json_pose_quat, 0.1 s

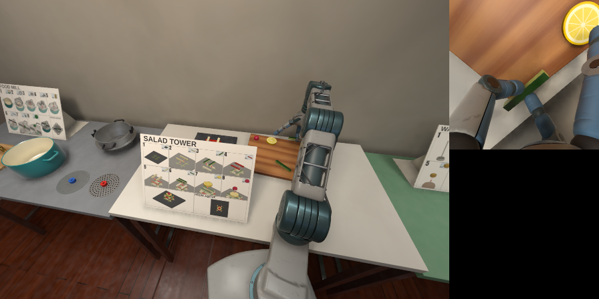R 660 -306 70, 0 0 -100, 94 -35 0, 9, tips 0 -13 157, 114 0 147, 0 14 157, -116 0 145. Base. Camera 21 153 670, 70 -8 -71, -12 -99 0
{"arm": {"position": [0.660, -0.306, 0.070], "rotation": [0.002, 0.821, 0.571, 0.000], "gripper": 0.009, "thumb": [0.000, -0.013, 0.157], "index": [0.114, 0.000, 0.147], "middle": [0.000, 0.014, 0.157], "ring": [-0.116, 0.000, 0.145]}, "base": [0.000, 0.000, 0.000]}

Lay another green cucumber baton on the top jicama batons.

{"arm": {"position": [0.660, -0.306, 0.072], "rotation": [0.001, 0.821, 0.571, 0.000], "gripper": 0.000, "thumb": [0.000, -0.011, 0.156], "index": [0.113, 0.000, 0.147], "middle": [0.000, 0.010, 0.155], "ring": [-0.113, 0.000, 0.148]}}
